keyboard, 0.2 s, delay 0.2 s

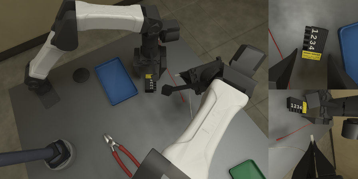R 118 515 291, -19 70 69, -26 -71 65, 4. L 17 642 361, 0 100 -10, -100 0 5, 75. Camera 1432, -7 90 43, 100 7 0

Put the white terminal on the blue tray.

R> a24 f12 w6 k4 e3 j2 x4 L> a24 r13 w36 l1
